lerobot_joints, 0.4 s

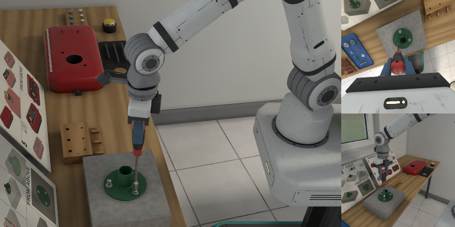R joints -20 20 105 0 55 27, 532 168 279, 2 0 -100, -12 -99 0, 31. Torso joints 507. Base. Camera 573 1061 1065, -10 -77 -63, -100 6 7
{"j1.pos": -19.8, "j2.pos": 19.8, "j3.pos": 104.7, "j4.pos": -0.5, "j5.pos": 54.5, "j6.pos": 27.0, "grip.pos": 29, "t1.pos": 507.1, "forward.pos": 0.0, "left.pos": 0.0, "turn_left.pos": 0.0}

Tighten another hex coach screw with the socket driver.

{"j1.pos": -19.3, "j2.pos": 20.1, "j3.pos": 104.4, "j4.pos": 0.1, "j5.pos": 54.9, "j6.pos": -30.4, "grip.pos": 0, "t1.pos": 507.1, "forward.pos": 0.2, "left.pos": 0.0, "turn_left.pos": 0.0}
